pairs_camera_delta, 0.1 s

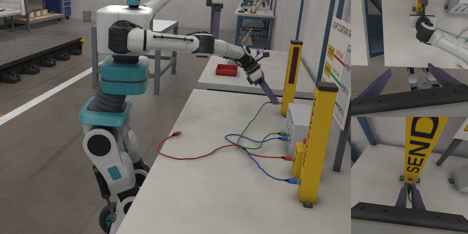R 448 -75 1777, 60 79 16, -18 33 -93, 14. L 175 -376 1786, -5 94 34, 0 34 -94, 128. Base. Camera 573, 5 -94 -34

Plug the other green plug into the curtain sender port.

R: position x=+8 y=+0 z=-2 rotation rx=-0.1 ry=+0.2 rz=-0.1 grip=-13 | L: position x=+0 y=+0 z=+0
